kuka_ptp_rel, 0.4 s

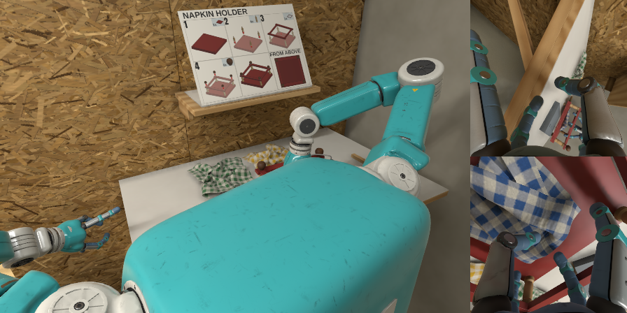R joints -49 122 53 138 108 -65 -20, 283 -317 85, 1 9 -100, 24 97 9, 28, tips 0 -23 123, 71 0 123, 0 19 123, -71 0 123. L joints 95 66 -123 99 -139 -24 101, 534 189 34, 36 -80 -49, 86 9 50, 26, tips 0 20 123, 94 0 110, 0 -20 123, -92 0 112. Torso joints 377. Base. Camera -207 231 603, 72 -50 -49, -59 -81 -4

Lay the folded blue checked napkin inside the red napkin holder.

R: PTP_REL {A1 0.58, A2 -0.18, A3 0.35, A4 -0.01, A5 0.69, A6 -0.65, A7 -0.03}
R: GRIP(31.5)
R: SET_middle({middle_x 0.0, middle_y 0.9, middle_z 0.7})
L: GRIP(25.9)
